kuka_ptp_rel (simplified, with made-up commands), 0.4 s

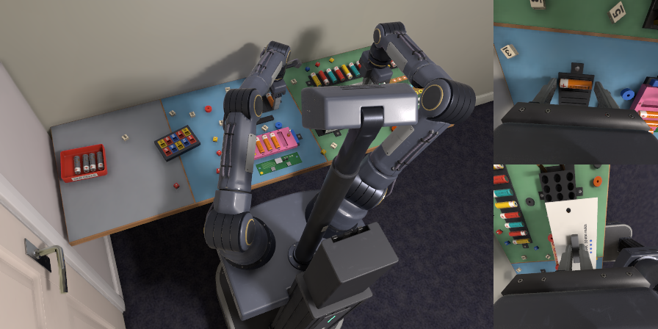R joints 45 3 31 97 -21 76 -100, 372 -382 197, 0 0 -100, -100 0 0, 13. L joints -33 75 5 42 -22 77 -48, 562 -138 27, 0 0 -100, -100 0 0, 74. Torso joints 429. Base. Camera -326 335 1202, 47 -21 -86, -35 -94 4

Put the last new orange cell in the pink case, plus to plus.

R: GRIP(0.4)
L: PTP_REL {A1 0.16, A2 -0.25, A3 0.07, A4 0.50, A5 0.03, A6 -0.59, A7 -0.01}
L: GRIP(50.0)
